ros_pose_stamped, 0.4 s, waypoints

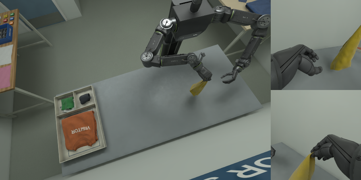R 540 -33 379, 24 49 -84, 90 20 38, 0, tips 12 35 106, 19 43 106, 3 42 107, -11 38 102, -23 40 92. L 522 205 186, -8 -83 -56, -98 17 -10, 24, tips 13 -21 104, 18 -58 106, 3 -58 105, -10 -58 102, -23 -59 92. Base. Camera 805 -571 1187, -36 2 -93, 23 97 -7
right_pose: {position: {x: 0.5402, y: -0.0332, z: 0.3793}, orientation: {x: -0.567, y: -0.773, z: -0.279, w: 0.049}}
right_gripper: {position: 0.0000}
right_thumb: {thumb_x: 0.0115, thumb_y: 0.0345, thumb_z: 0.1057}
right_index: {index_x: 0.0195, index_y: 0.0428, index_z: 0.1058}
right_middle: {middle_x: 0.0030, middle_y: 0.0424, middle_z: 0.1067}
right_ring: {ring_x: -0.0107, ring_y: 0.0378, ring_z: 0.1023}
right_little: {little_x: -0.0228, little_y: 0.0396, little_z: 0.0921}
left_pose: {position: {x: 0.5220, y: 0.2048, z: 0.1863}, orientation: {x: 0.551, y: -0.690, z: 0.337, w: 0.328}}
left_gripper: {position: 0.0243}
left_thumb: {thumb_x: 0.0128, thumb_y: -0.0210, thumb_z: 0.1042}
left_index: {index_x: 0.0178, index_y: -0.0579, index_z: 0.1055}
left_middle: {middle_x: 0.0034, middle_y: -0.0580, middle_z: 0.1048}
left_ring: {ring_x: -0.0105, ring_y: -0.0577, ring_z: 0.1024}
left_little: {little_x: -0.0231, little_y: -0.0593, little_z: 0.0921}
base: {forward: 0.0000, left: 0.0000, turn_left: 0.000}

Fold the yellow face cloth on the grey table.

right_pose: {position: {x: 0.5319, y: -0.0317, z: 0.3788}, orientation: {x: -0.499, y: -0.820, z: -0.274, w: 0.069}}
right_thumb: {thumb_x: 0.0140, thumb_y: 0.0527, thumb_z: 0.1000}
right_index: {index_x: 0.0172, index_y: 0.0335, index_z: 0.1022}
right_middle: {middle_x: 0.0037, middle_y: 0.0365, middle_z: 0.1039}
right_ring: {ring_x: -0.0107, ring_y: 0.0377, ring_z: 0.1023}
left_gripper: {position: 0.0249}
left_thumb: {thumb_x: 0.0126, thumb_y: -0.0210, thumb_z: 0.1042}
left_index: {index_x: 0.0175, index_y: -0.0587, index_z: 0.1051}
left_middle: {middle_x: 0.0034, middle_y: -0.0581, middle_z: 0.1049}
left_ring: {ring_x: -0.0109, ring_y: -0.0572, ring_z: 0.1028}
left_little: {little_x: -0.0237, little_y: -0.0588, little_z: 0.0918}
base: {forward: 0.0001, left: 0.0000, turn_left: 0.000}
